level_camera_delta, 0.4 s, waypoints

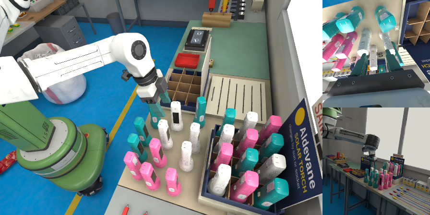R -43 457 370, 27 96 -9, 31 0 95, 52. Base. Camera 630, -8 78 62, 99 11 0

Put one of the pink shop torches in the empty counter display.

R468506384500501498500
